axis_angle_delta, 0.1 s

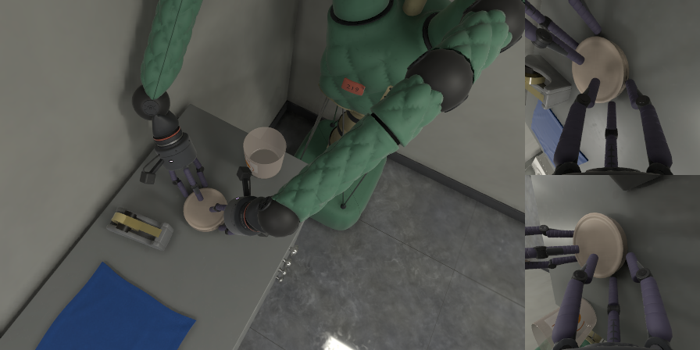R 673 -255 30, 28 49 -82, 55 -79 -28, 48. L 695 -161 28, 4 -56 -82, -89 36 -29, 45. Camera 862 38 824, -35 -20 -91, -50 86 1

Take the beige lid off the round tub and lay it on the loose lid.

right position: -0.5 -0.4 2.6; rotation: 0.68 -0.74 0.04 0.4; gripper: 6.2
left position: -0.3 0.7 2.6; rotation: -0.95 0.29 -0.10 0.3; gripper: 5.5
